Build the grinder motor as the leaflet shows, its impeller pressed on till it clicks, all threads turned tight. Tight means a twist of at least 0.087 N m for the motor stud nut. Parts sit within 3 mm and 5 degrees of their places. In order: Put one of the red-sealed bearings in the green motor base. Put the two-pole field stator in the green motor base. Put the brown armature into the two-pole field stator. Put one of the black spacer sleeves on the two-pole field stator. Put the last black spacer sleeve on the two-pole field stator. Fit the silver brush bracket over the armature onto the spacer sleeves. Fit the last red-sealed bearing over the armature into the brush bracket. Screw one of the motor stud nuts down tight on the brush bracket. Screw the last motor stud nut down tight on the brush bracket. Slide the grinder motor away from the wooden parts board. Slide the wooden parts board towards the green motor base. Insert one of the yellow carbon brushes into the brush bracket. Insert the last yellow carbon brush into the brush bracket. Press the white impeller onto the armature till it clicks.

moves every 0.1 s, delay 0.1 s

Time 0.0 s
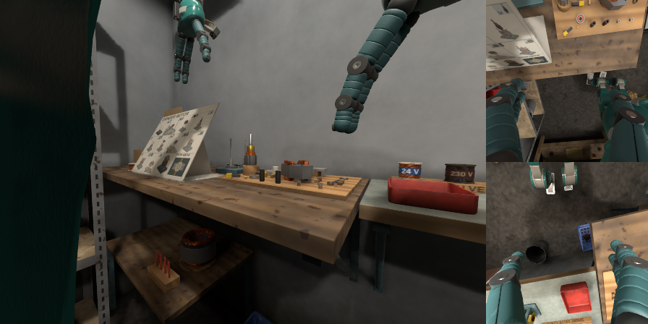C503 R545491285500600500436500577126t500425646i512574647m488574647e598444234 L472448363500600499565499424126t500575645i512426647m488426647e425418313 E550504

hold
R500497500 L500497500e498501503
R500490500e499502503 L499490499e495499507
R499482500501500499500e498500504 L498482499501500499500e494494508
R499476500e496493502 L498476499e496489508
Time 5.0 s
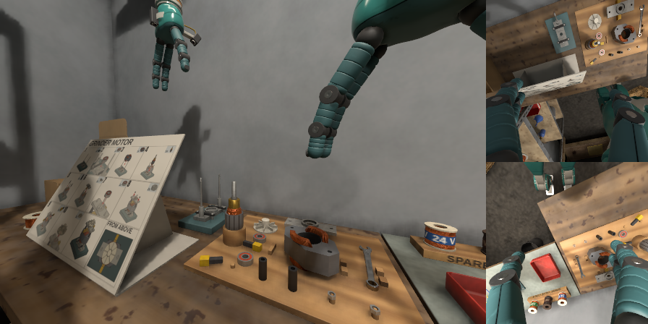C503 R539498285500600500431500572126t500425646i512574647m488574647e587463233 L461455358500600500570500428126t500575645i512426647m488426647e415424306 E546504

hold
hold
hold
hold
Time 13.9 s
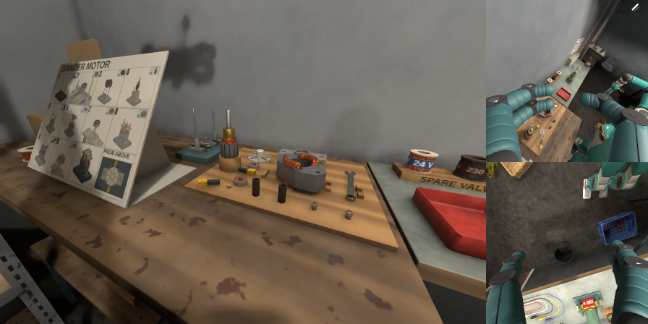C523 R602501199500600500429500571126t500425646i512574647m488574647e593443126 L489411350592538487502463407034t500526630i512475631m488475631e404445320 E544523

L522542529499489515500e512504510
L525544523496491515500e515502511
L533534503491499510500e519503513
L540526486489505507500e522503515
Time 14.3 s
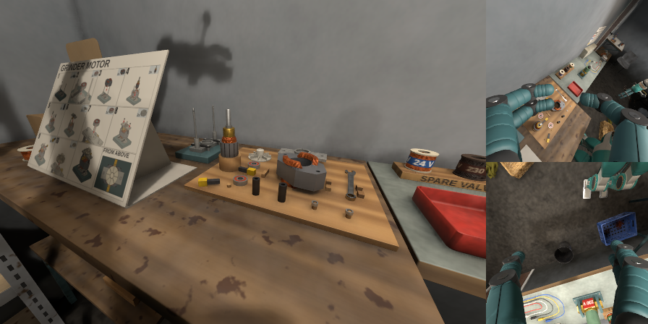C523 R602500199500600500429500571126t500425646i512574647m488574647e593442125 L501428357583555492518459411034t500526630i512475631m488475631e411447325 E544523

L539528484491505508500e521499512
L532534489494504511500e519496509
L526537492496503513500e517497507
L522533492497502513500e517495506
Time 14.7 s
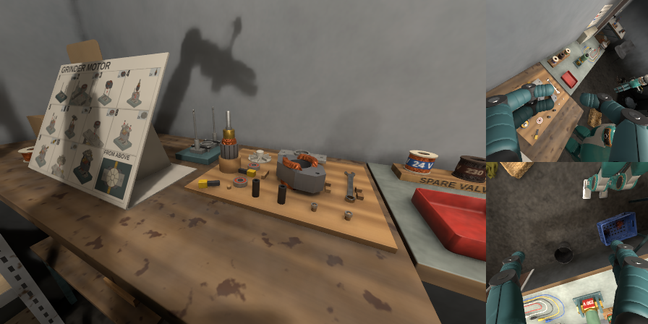C523 R602501199500600500429500571126t500425646i512574647m488574647e593443125 L517445350571567480520453414034t500526630i512475631m488475631e420446329 E544523

L520531491498501513500e516493504
L518532491499501513500e517492504
L515530491501501513500e515490502
L513531492501501513500e516490502
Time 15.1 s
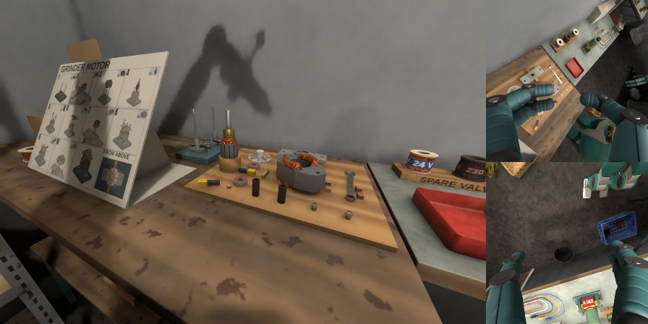C523 R602501199500600500429500571126t500425646i512574647m488574647e593443126 L523457347558579478527456414034t500526630i512475631m488475631e428443331 E544523

L510526492502501513500e516489501
L507525493502500513500e514490500
L504523494502500512500e513488499
L502521495503500512500e513487498
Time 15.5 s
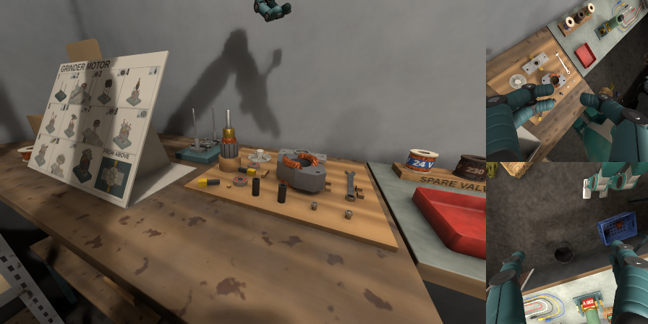C523 R602501199500600500429500571126t500425646i512574647m488574647e593443125 L526468344541589480534465413034t500526630i512475631m488475631e434438331 E544523

L500520496504499512500e512489498
L498517497504499511500e510488497
L497516498503499510500e509487496
L495515500504499510500e507488496
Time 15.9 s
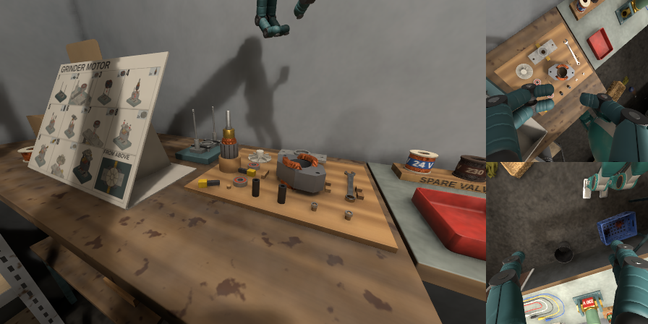C523 R602501199500600500429500571126t500425646i512574647m488574647e593443126 L525477342525596485540476412034t500526630i512475631m488475631e439433329 E544523

L494511501504499509500e507489496
L494511501504498508500e507490497
L494508502504498507500e506489496
L493508502504499507500e506491497
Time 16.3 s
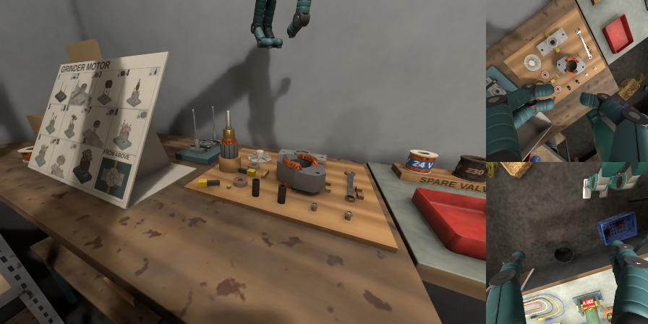C523 R602501199500600500429500571126t500425646i512574647m488574647e593443125 L521483343512599493545488412034t500526630i512475631m488475631e442428327 E544523

L493506503503499506500e504492497
Re500501500 L493505503503498506500e504492496
L493504502503498505500e505492496
L494504502502499504500e504494497
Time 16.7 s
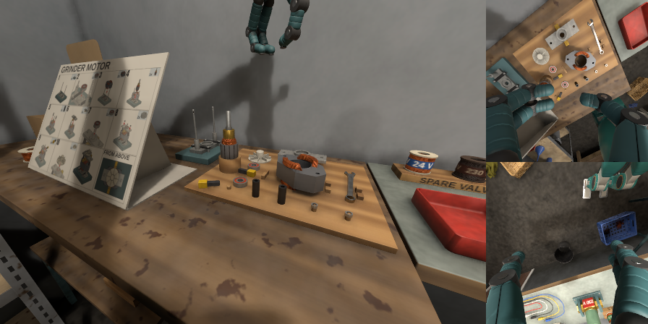C523 R602501199500600500429500571126t500425646i512574647m488574647e593443126 L518484345504600497548496412034t500526630i512475631m488475631e444424326 E544523

L495500502502499503500
L496501502502499503500
L497502501
L498501500501500501500
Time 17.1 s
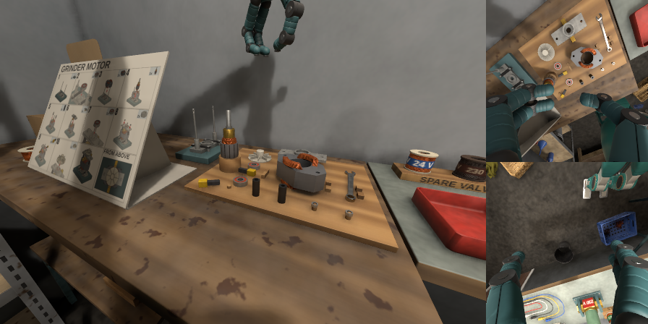C523 R602501199500600500429500571126t500425646i512574647m488574647e593443125 L517485345501600500549499413034t500526630i512475631m488475631e444423325 E544523

L499500500
hold
hold
L493495494500492500500
L485491486500483500500e484494494
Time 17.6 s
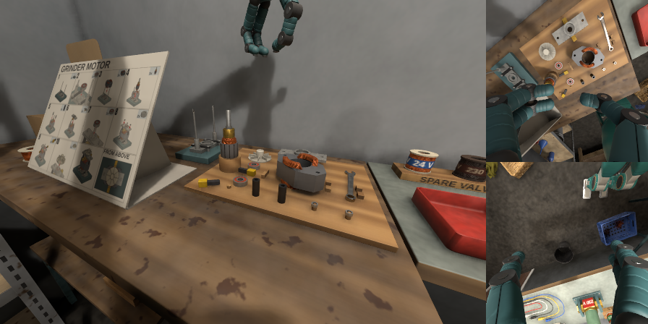C523 R602501199500600500429500571126t500425646i512574647m488574647e593443125 L516485345500600500550500413034t500526630i512475631m488475631e442423325 E544523

L477497478500475500500e475494492
L473509474499470500500
L478526479499474500500
L486543487499483500500
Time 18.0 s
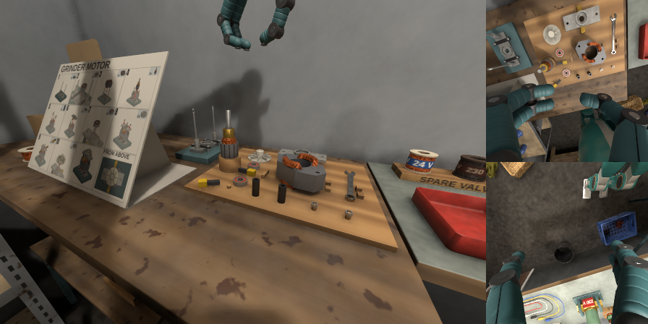C523 R602501199500600500429500571126t500425646i512574647m488574647e593443126 L506486336501600500579500439034t500526630i512475631m488475631e431423323 E544523

L492550493500490501500
L496550496500494500500
L498551498
L499551499
